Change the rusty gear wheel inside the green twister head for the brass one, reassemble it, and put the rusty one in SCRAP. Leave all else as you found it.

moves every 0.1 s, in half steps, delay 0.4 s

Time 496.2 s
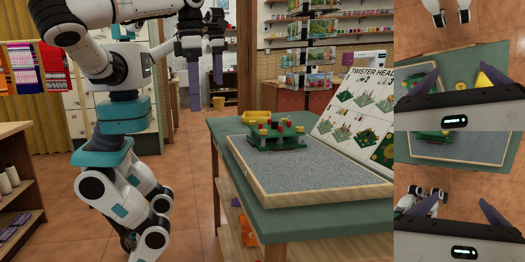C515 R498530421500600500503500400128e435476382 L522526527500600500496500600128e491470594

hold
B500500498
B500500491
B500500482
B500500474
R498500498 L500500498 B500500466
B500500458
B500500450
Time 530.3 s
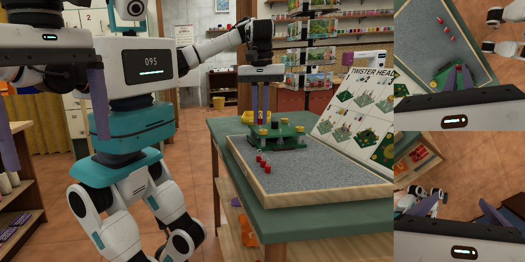C515 R449530339500600500443500418128e375476345 L546551438500600501407500538014e553476512

L500522500
hold
hold
hold
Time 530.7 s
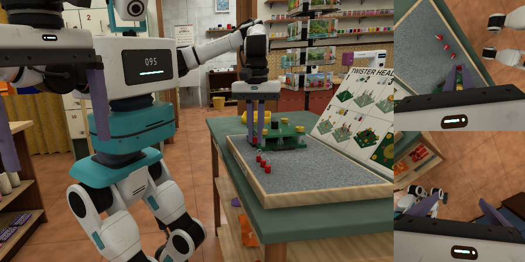C515 R449530339500600500443500418128e375476345 L541562428500600501407500538014e554480500

L500508500
L500518500
L500528500
L502530500
L500526502
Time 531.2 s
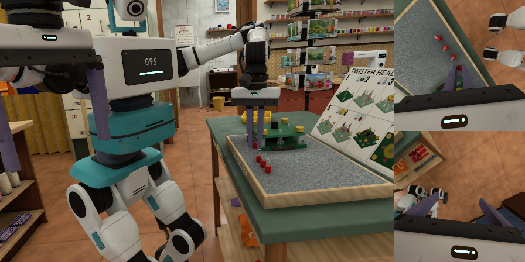C515 R449530339500600500443500418128e375476345 L541565428500600500407500538014e554481500

L500516500498500500521
L500508500
hold
hold
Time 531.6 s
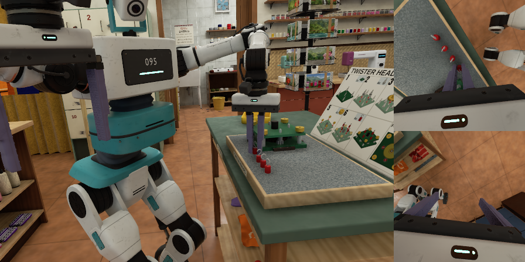C515 R449530339500600500443500418128e375476345 L541569428500600501407500538014e555484499

hold
hold
L500484500e496486499
L500464500
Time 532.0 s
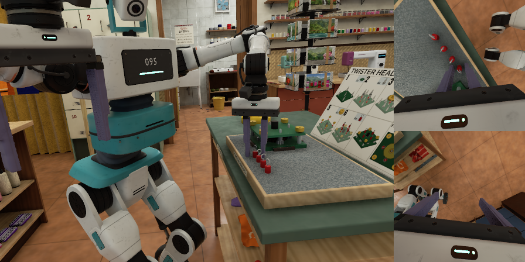C515 R449530339500600500443500418128e375476345 L541572428500600500407500538033e555485499

L502438502
L503420505500504500507
L508430511502524500500
L512454518502546500500
L512474518500572500500
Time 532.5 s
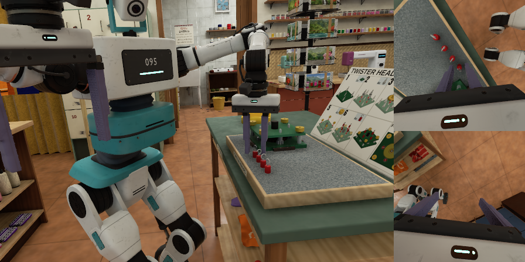C515 R449530339500600500443500418128e375476345 L541569428500600500407500538035e554482499

L510486518500594500500e501502518
L512494518502604500500
L512496518500606500500
L514498518500606500500
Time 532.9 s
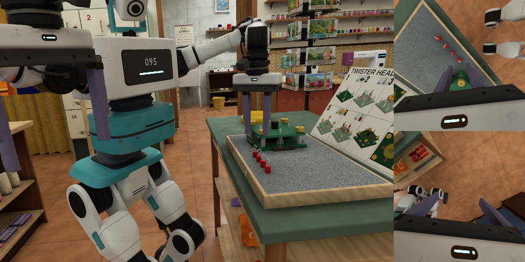C515 R449530339500600500443500418128e375476345 L542555430500600500416500554042e553478504

L513500520500606500500
L513500522502606500500e503512521
L513502524502606500500e501508522
L515502522500606500500e501512522
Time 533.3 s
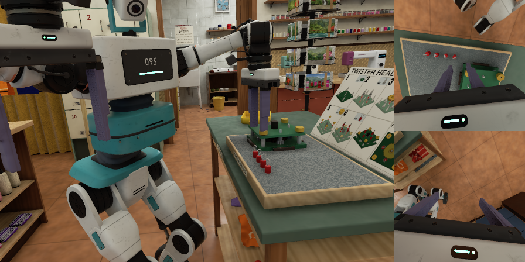C515 R449530339500600500443500418128e375476345 L545552434500600500475500597042e554480509

L515502522500602500500e500512524
L512502518500586500500
L508502513500564500500
L505502509500536500500
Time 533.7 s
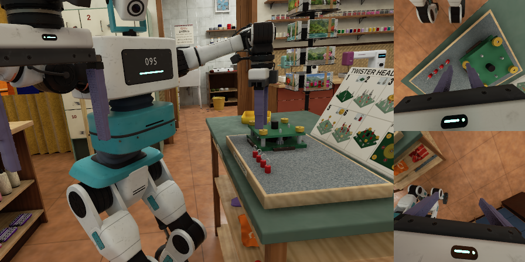C515 R449530339500600500443500418128e375476345 L548552439500600500552500585042e555483514

hold
L500500500
hold
L500502500500502498500
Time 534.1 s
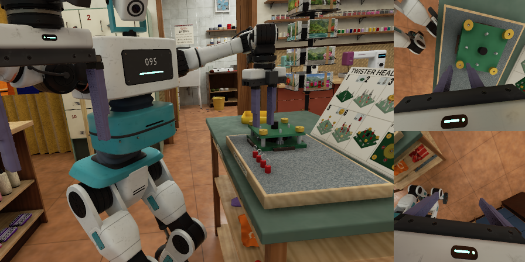C515 R449530339500600500443500418128e375476345 L550553442500600500591500541042e555486518

L500514500500520498500
L500528500500536500500
L500534500500532500500
L500528500500518500460
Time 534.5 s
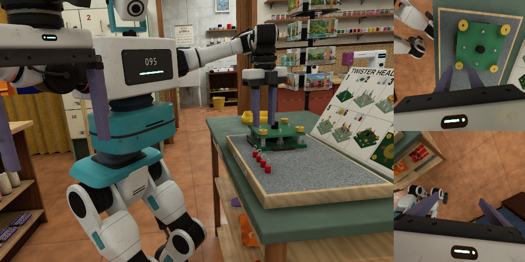C515 R449530339500600500443500418128e375476345 L551553443500600500595500532042e555486518

L500516500500508500460
L500504500500502500460
L500500500500500500468
hold
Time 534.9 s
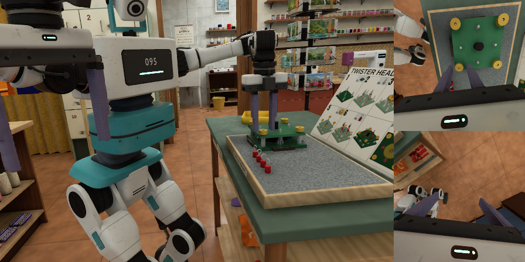C515 R449530339500600500443500418128e375476345 L551558443500600500599500513042e556489518

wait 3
L500500500500450500500
L500500500500400500500e498488500
L500500500500382500500
L500500500500382500500
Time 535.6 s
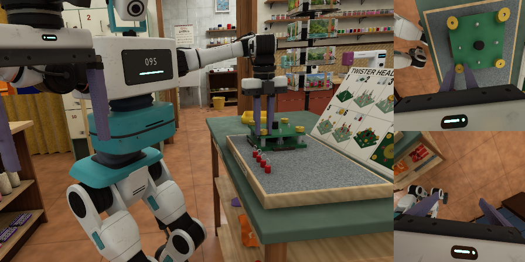C515 R449530339500600500443500418128e375476345 L550560443500600500600500509026e556490518

L500500500500382500500
L500500500500382500500e498490500
L500500500500382500500
L500500500500382500500
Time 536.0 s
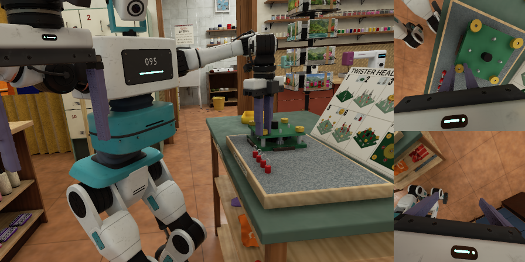C515 R449530339500600500443500418128e375476345 L550560443500600500577500563026e556488518

L500500500500380500500e496484497
L500500500500380500500
L500500500500382500500
L500500500500382500500
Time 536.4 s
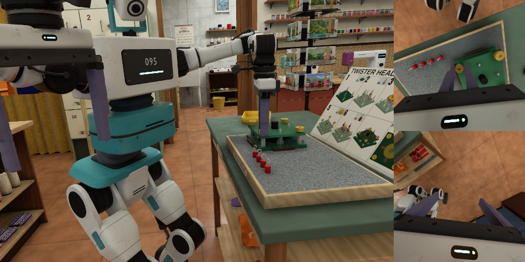C515 R449530339500600500443500418128e375476345 L550560443500600500511500599026e555487518

L500500500500382500500e496486497
L500500500500380500500
L500500500500380500500
L500500500500382500500
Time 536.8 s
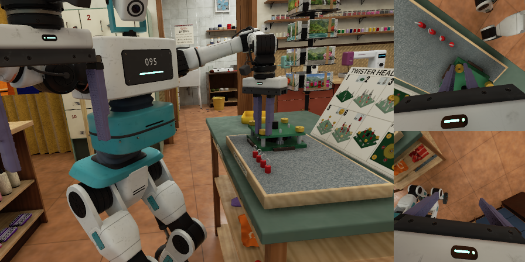C515 R449530339500600500443500418128e375476345 L550560443500600500421500562026e555485518

L500500500500382500500e496484497
L500500500500382500500
L500500500500382500500
L500500500500380500500
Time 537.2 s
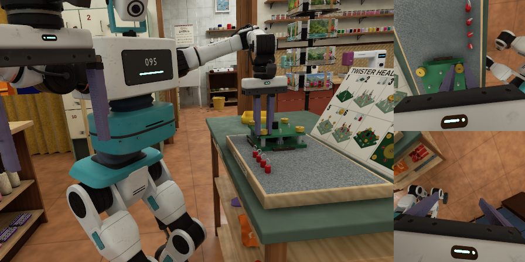C515 R449530339500600500443500418128e375476345 L550560443500600500403500476026e554482518

L500500500500380500500e495482495
L500500500500382500500
L500500500500382500500
L500500500500382500500
